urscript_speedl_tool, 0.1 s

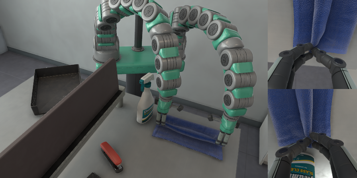R 155 754 737, -1 100 0, -37 0 -93, 0, tips 0 -10 146, 12 2 147, -12 5 147. L 402 754 630, 0 100 1, 37 0 93, 0, tips 0 7 147, 12 -7 148, -12 -5 147. Camera 814, 2 61 79, 100 -3 0

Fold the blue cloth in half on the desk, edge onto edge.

speedl(in_tool([-0.001, 0.056, 0.078, 0.00, 0.00, 0.00]), a=5) # right
rq_move(255) # right
set_thumb([0.000, 0.000, 0.000]) # right
set_index([0.000, 0.000, 0.000]) # right
set_middle([0.000, 0.000, 0.000]) # right
speedl(in_tool([-0.002, -0.067, 0.074, 0.00, 0.00, 0.00]), a=5) # left
rq_move(255) # left
set_thumb([0.000, 0.000, 0.000]) # left
set_index([0.000, 0.000, 0.000]) # left
set_middle([0.000, 0.000, 0.000]) # left
